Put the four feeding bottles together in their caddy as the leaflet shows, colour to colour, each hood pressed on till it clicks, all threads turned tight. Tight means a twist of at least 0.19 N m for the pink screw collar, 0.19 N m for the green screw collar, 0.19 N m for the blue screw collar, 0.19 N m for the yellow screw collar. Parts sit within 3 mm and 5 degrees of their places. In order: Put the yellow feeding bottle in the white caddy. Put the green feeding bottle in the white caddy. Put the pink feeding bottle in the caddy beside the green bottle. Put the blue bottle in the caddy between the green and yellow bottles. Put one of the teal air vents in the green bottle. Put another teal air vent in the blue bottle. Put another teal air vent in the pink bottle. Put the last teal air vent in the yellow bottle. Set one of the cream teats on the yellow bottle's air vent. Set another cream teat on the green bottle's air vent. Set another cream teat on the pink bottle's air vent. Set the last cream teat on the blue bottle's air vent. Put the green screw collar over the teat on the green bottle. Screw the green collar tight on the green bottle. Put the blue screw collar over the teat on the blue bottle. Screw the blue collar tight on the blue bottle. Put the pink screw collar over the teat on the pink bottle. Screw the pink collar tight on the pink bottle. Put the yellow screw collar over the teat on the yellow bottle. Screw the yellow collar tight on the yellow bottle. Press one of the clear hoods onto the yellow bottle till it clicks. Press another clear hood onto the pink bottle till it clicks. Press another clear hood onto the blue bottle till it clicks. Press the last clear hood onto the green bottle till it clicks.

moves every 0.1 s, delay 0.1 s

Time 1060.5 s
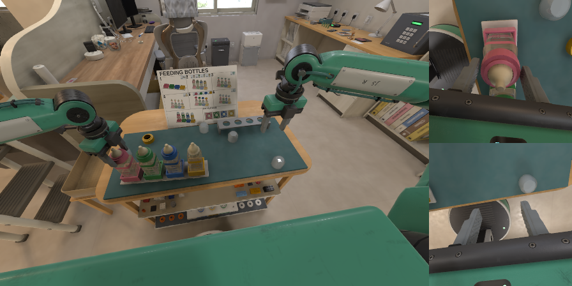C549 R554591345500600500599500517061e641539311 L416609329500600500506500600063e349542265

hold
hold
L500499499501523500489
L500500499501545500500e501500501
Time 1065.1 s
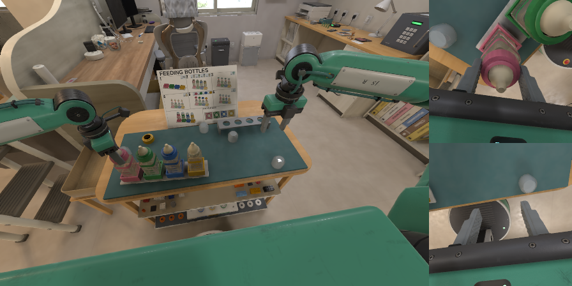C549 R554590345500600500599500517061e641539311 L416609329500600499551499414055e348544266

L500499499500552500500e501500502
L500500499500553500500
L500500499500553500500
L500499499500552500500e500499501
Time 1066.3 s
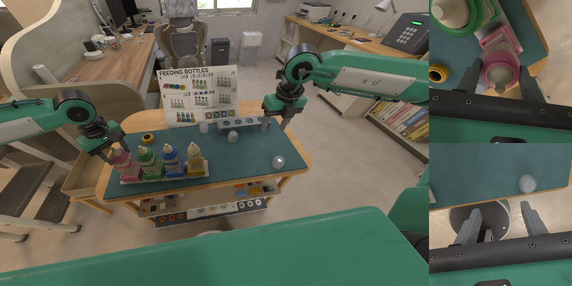C549 R554590345500600500599500517061e641539311 L416609329500600499442499419055e348545266

L500499499500522500500e501498502
L500499499500532500500
L500499499500535500500
L500499499500529500500
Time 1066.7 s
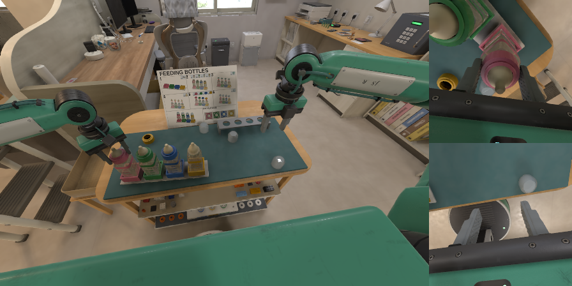C549 R554591345500600500599500517061e641539311 L416610329500600499423499436055e348546266

L500499499500515500500
hold
hold
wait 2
L501500499
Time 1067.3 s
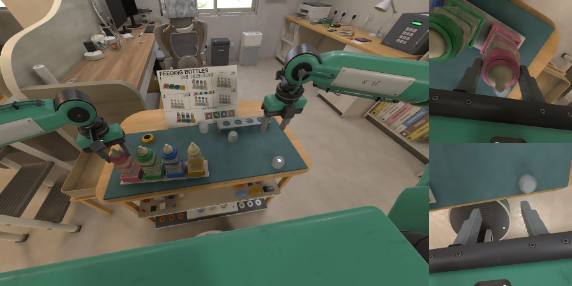C550 R554591345500600500599500517061e641539311 L416610329500600499409499458055e348546266

hold
hold
L501500498500501500500
hold
hold
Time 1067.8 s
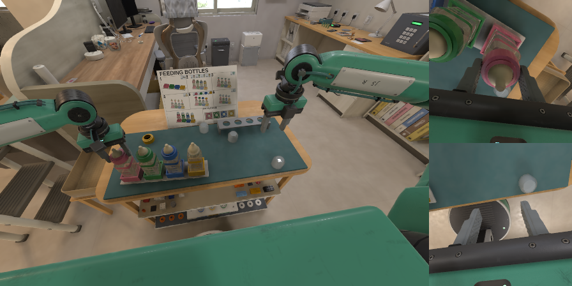C549 R554591345500600500599500517061e641539311 L416610329499600499409499458055e348546266

L501500499500520500500e501496501
L501500499500540500500
L500500499500550500500
L500500499500551500500
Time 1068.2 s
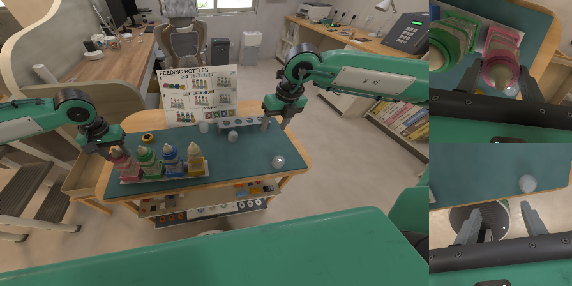C549 R554590345500600500599500517061e641538311 L416609329499600500401499484055e349544266

L500499499500494500500e501500502
hold
hold
hold
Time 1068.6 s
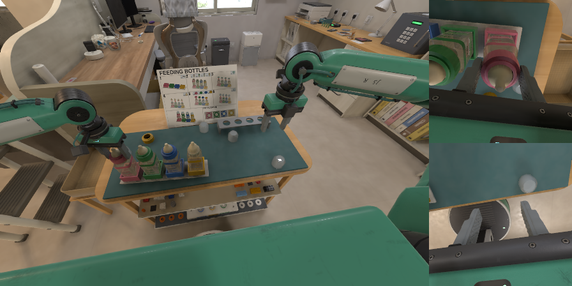C549 R554590345500600500599500517061e641538311 L416609329499600499400499498055e349545266

hold
L500499499501513500500
L500499499500528500500
L500499499500535500500
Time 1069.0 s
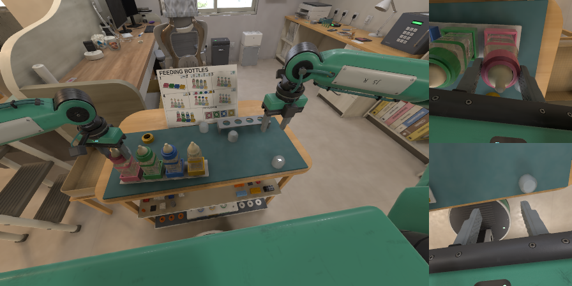C549 R554590345500600500599500517061e641538311 L416609329499600500400499510055e348545266

L500499500500534501500e501498502
L501499499500523501500
hold
hold
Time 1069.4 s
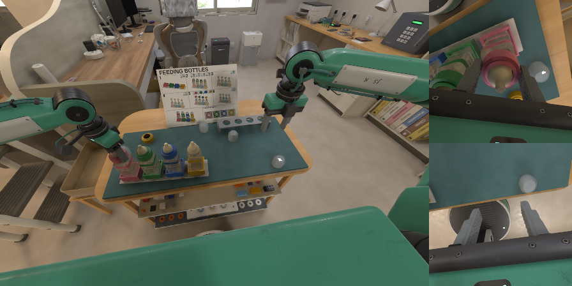C549 R554589345500600500599500517061e641538311 L416608329498600500411499546055e348545266

hold
R505508498 L500499500500501500516
R511517497500501500503
R519530496500502500500 L501498499
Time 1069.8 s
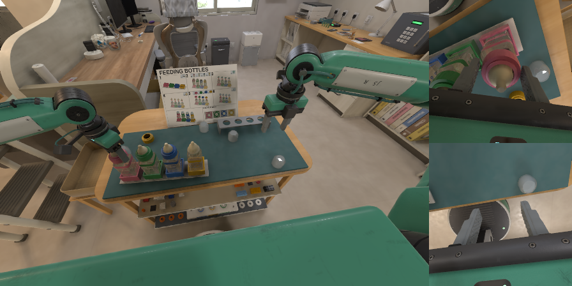C549 R555591345500600500599500517061e641539310 L416608329499600500411499546071e349545266

R525539495500502500500 L501497499
R528544494500502500500e518519478 L500488499
R529545494500503500500e517518477 L500478499
R528544495500503500500e515516478 L500467499
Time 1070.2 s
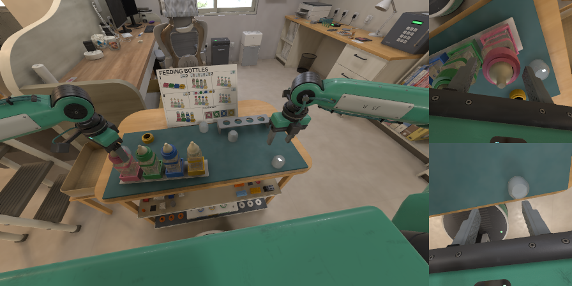C550 R565608343500600500599500514064e648547303 L416605329498600500412499547071e349544266

R525540495500502500503 L500464499500499500500
R519529496501502500500 L500473501500492500500
R512519497 L500484505500483500500
R505509498 L499491510500470500500
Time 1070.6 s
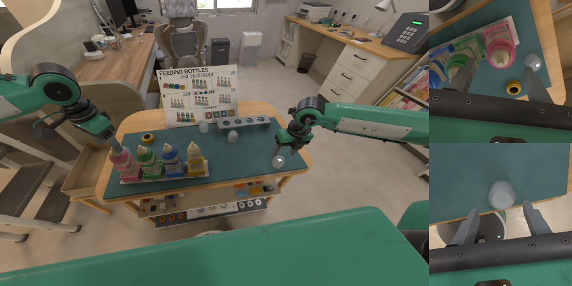C549 R574624341499600500599501510067e653553294 L416594330498600500408499540071e349540265

L499491515500459500500
R500499499 L500491517501451499500e507491511
L500492518501448499500e508490512
L500494518500448500500e508492513
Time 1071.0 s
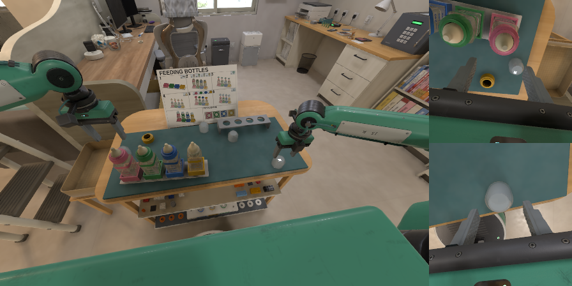C550 R575625341500600500599500510067e654554293 L416590336499600500402499480071e351537269

L500496518500448500500e509492514
L500499518501447500500
L499501518501447500500
L499505518500447500500e508497513
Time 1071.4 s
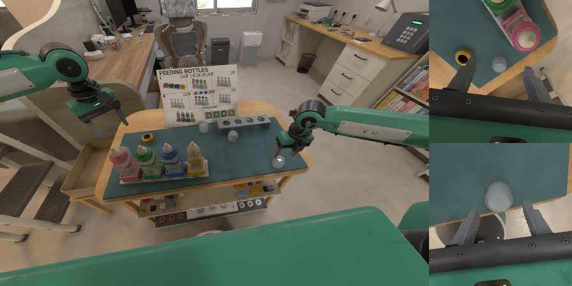C549 R575625341500600500599500510067e654554293 L416589344500600499443499418071e354534274

L500508519500448500500e509496514
L500511519501448500500e508498513
L500515519501447500500e508501514
L499520518500447500500e508503514
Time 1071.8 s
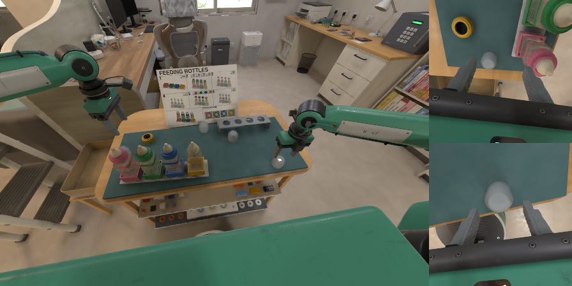C550 R575625341500600500599500510067e654554293 L416593352500600500516500401071e357533279

L499523519500447499500e509504515
L499525519501447500500e509505515
L500525518501448500500e510507517
L500525518500447500500e510508517
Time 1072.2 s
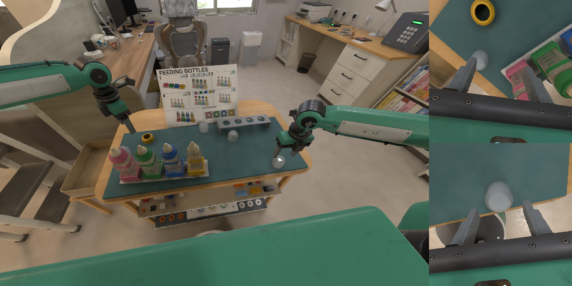C550 R575625341500600500599500510067e654554293 L416603361500600500580500440071e361534284

L500524519500447500500e511507517
L499525519500447500500e512507517
L499525519501447500500e512509517
L499525519501447500500e513508517
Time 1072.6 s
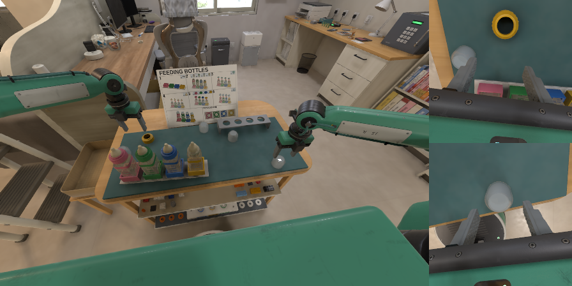C550 R575625341500600500599500510067e654554293 L415614369500600500599500513071e365537291

L499525518501448500500e514509518
L500524517500450500500e514510517
L500521516500454500500e513510515
L499516512501464500500e511509513
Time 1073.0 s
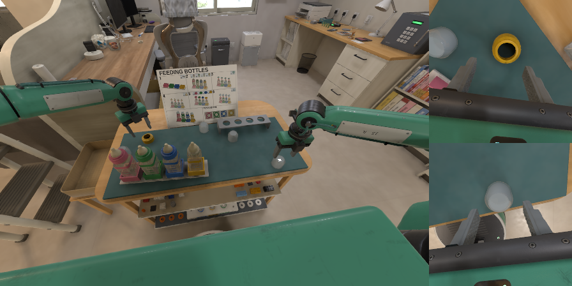C550 R575625341500600500599500510067e654554293 L415625376500600500565501576071e370541298

L499510508501477500500e507504507
L499504503501489500500e504503504
hold
hold
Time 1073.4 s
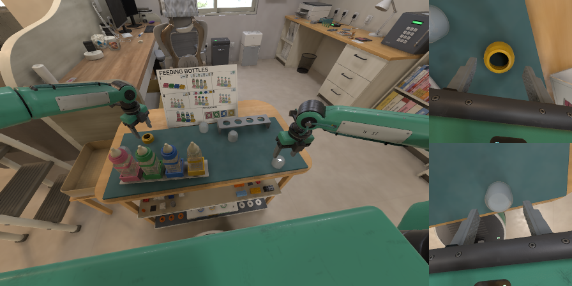C550 R575625341500600500599500510067e654554293 L415629380499600500540500592071e373542301

L500499499
L500502499
L501512498500500499500
L501523497
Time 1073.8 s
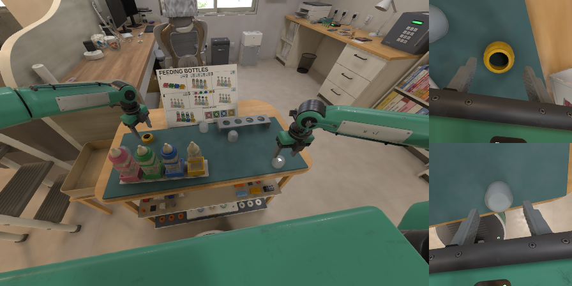C550 R575625341500600500599500510067e654554293 L415630380500600501540500592071e373543301

L501528497
L500525498
L500515499
L499505499500500500480
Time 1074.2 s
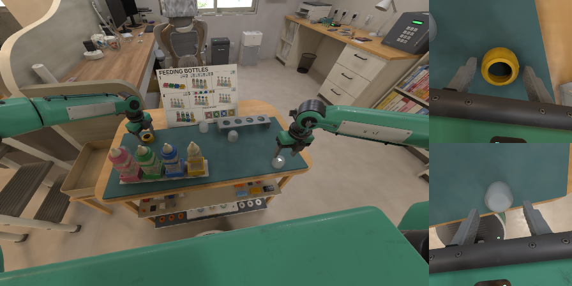C550 R575625341500600500599500510067e654554292 L416641379500600500540500592071e374548303

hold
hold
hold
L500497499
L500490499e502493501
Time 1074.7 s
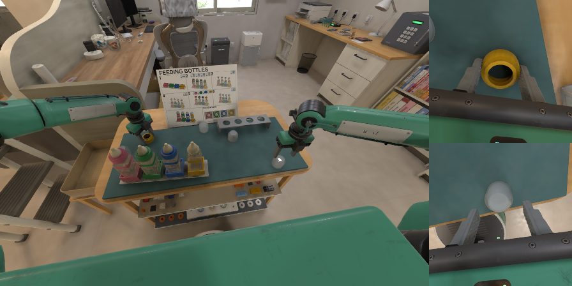C550 R575625341500600500599500510067e654554293 L416641379500600500540500592054e374549303

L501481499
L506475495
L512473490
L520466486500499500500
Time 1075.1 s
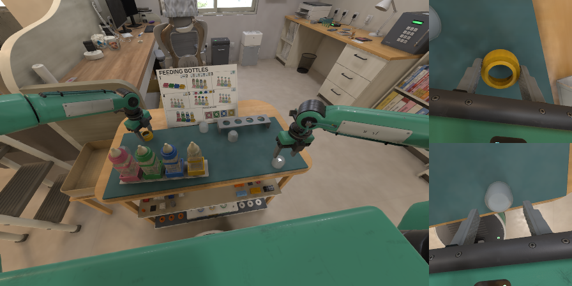C550 R575625341500600500599500510067e654554292 L417635378500600500540499592054e373545302

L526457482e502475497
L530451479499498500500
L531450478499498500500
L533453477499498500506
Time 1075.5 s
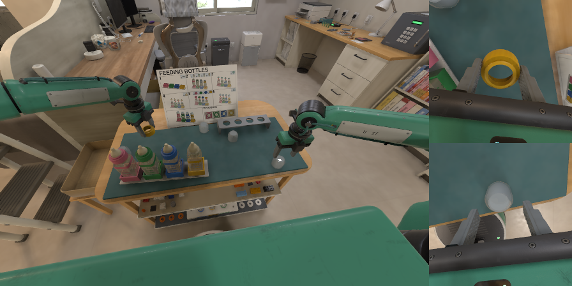C550 R575625341500600500599500510067e654554293 L427619372500600501538499592055e373536300

L535457476500498500500e509475499
L540464473500498500500e513474501
L545470470500497500500
L548479468499497500500
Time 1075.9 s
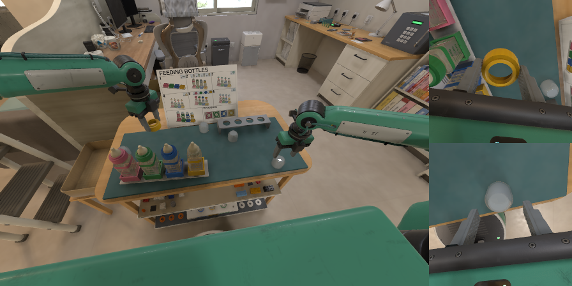C550 R575625341500600500599500510067e654554293 L442600362500600501535499594054e376525298

L549484467499497500500
L550487466500497500500
L550488466500497499500e528484512
L548489468500497499500e529483511
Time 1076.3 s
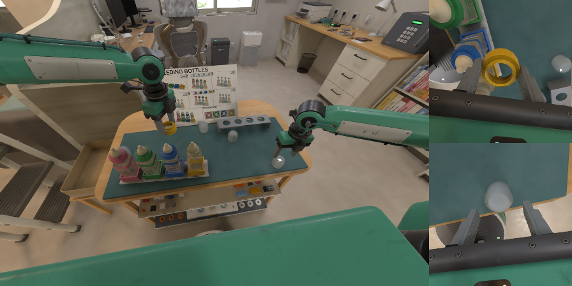C550 R575625341500600500599500510067e654554293 L463593349499600500531500595054e384517302

L543492471
L532498478500498500500
L519503486
L508504493
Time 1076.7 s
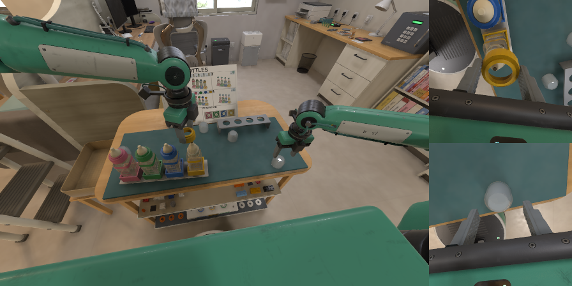C549 R575625341499600500599500510067e653554293 L481590338499600501527499596054e396511306

hold
hold
hold
hold
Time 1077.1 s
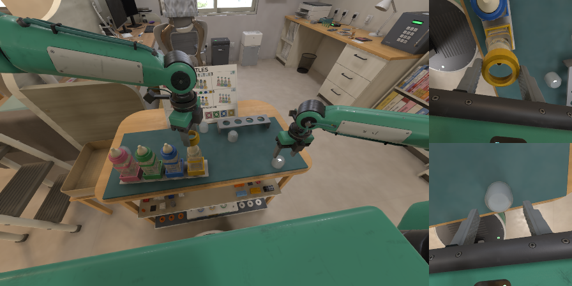C550 R575625341500600500599500510067e654554293 L483591336500600500527500596054e397511307

hold
hold
L498499500
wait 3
L500511498
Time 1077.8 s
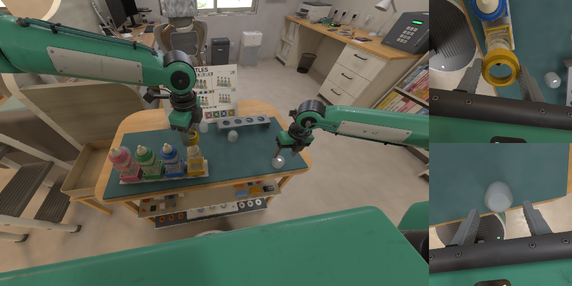C550 R575625341500600500599500510067e654554293 L483591337500600500527500596054e397511307

L501522497
L501527498
L500523499e503510507
L499515499e502506504
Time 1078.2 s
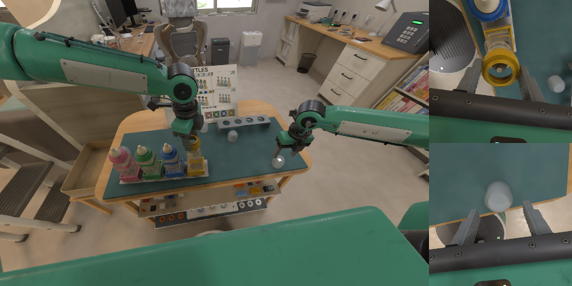C550 R575625341500600500599500510067e654554293 L483599336500600500527500596054e398515310

L499508499e501504503
L499506499e501505503
L499507499e501505503
L499507499e501504502
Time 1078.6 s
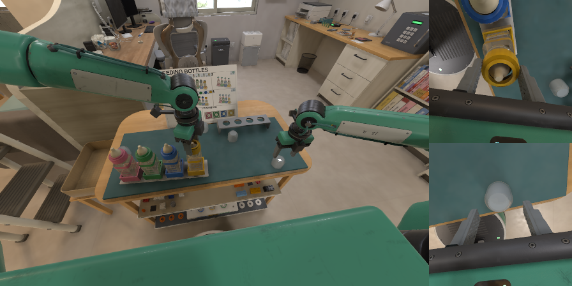C549 R575625341500600500599500510067e654554293 L483603336500600500527500596055e399517311

hold
hold
hold
L499500499500524500500
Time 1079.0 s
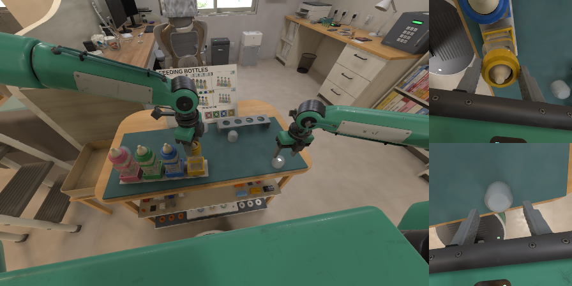C549 R575625341500600500599500510067e654554293 L483605336500600500527500596055e399517311

L499500499500547500500e494512503
L499500500500558500500
L499500499500559500500e495516504
L499499499500559500500e496514503
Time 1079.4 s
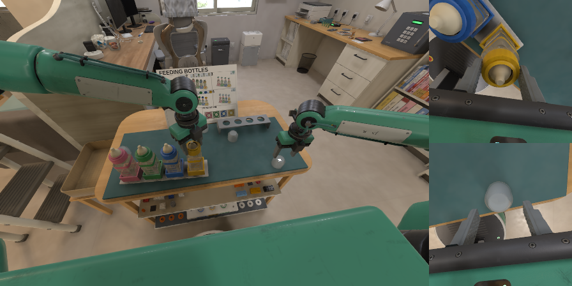C550 R575625341500600500599500510067e654554293 L483605336500600500580500560055e397521312

L499499499500558500500
L499499499500558500500e497512503
L499500499500558500500
L499500499500559500500e499512503
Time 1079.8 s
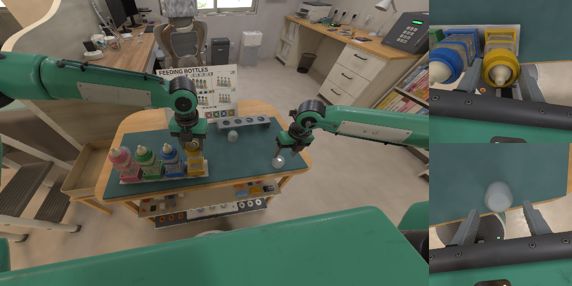C550 R575625341500600500599500510067e654554293 L483605336500600500598500480055e395527313

L499500499500559501500
L499500500500559501500e498508502
L499500499500558500500
L499500499500558500500
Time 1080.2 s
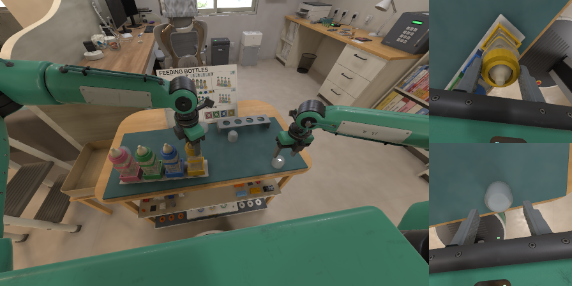C550 R575625341500600500599500510067e654554293 L483605336500600500549499413055e394531314

L499500499501559500500e500509502
L499500500500560500500
L499500500501559500500e501509502
L499500500500558500500
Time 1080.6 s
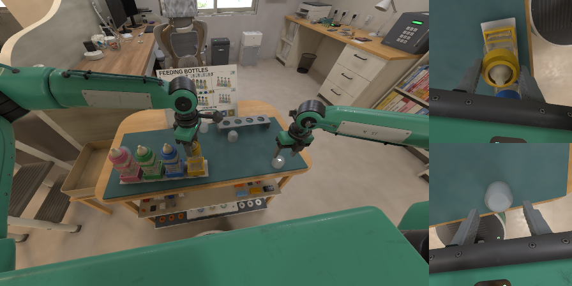C549 R575625341500600500599500510067e654554293 L483605336500600499467499406055e393535315

L499500499500559500500e499506501
L499500499500559500500
L500500499501559500500
L500500499501559499500e500508501
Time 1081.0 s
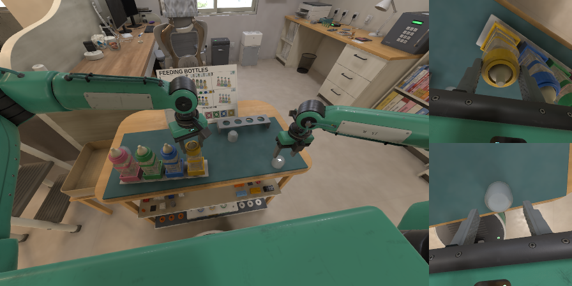C550 R575625341500600500599500510067e654554293 L483605336499600499407499463055e393538315

L500500499500559499500
L499500499500559500500e500507501
L499500499500559500500
L499500499500559500500e500507501
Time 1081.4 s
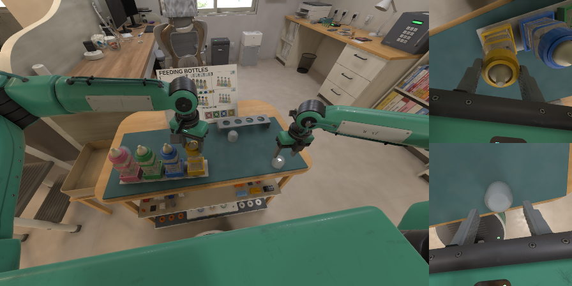C550 R575625341500600500599500510067e654554293 L483605336500600500411500545054e393541315

L499500499500552500510
L499500499500511500509e500500500
L499500499500467500500
L499499499500443500500e502494500
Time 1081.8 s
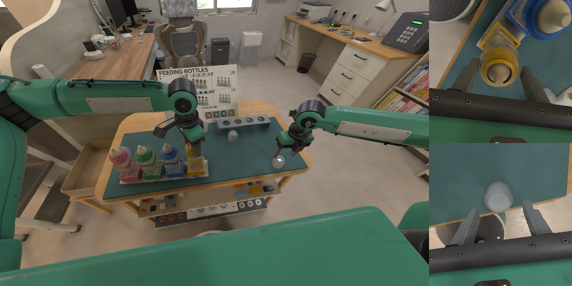C550 R575625341500600500599500510067e654554293 L483606336500600500436500577063e392543315

L499499499500439500500
L499499499500438500500e502494500
L500499499500439500500
L500499499500439500500e503492500
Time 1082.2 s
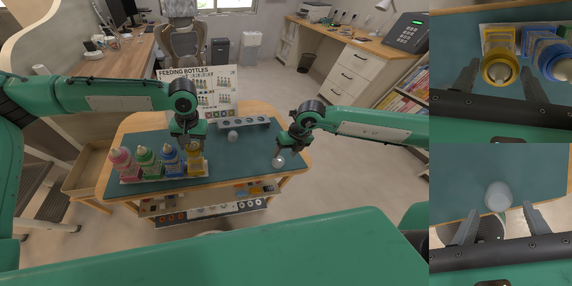C550 R575625341500600500599500510067e654554293 L483606336500600500400500499063e393541315

L499499499500439500500
L499499499501439500500
L499499499501439500500e501493499
L500499499500438499500
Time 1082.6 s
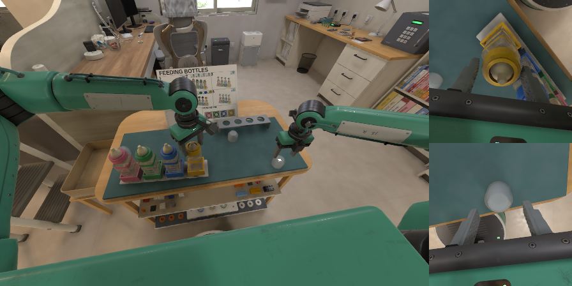C550 R575625341500600500599500510067e654554293 L483606336500600500437500422063e393538315

L500499499500439499500e503491499
L499500499500439500500
L499499499500438500500
L499499499500439500500e502491499
